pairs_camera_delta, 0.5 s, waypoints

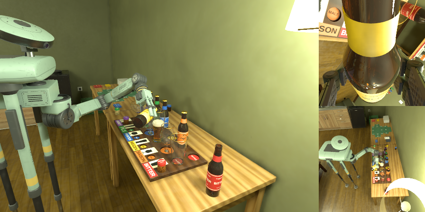R -59 56 964, 24 86 -45, 70 -48 -53, 58. Base. Camera 602, 2 -95 -33

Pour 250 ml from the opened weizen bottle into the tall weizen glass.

position x=+1 y=+26 z=+15 rotation rx=+19.9 ry=+3.3 rz=-8.2 grip=-10 | base forward=+0 left=+0 turn_left=+0.0
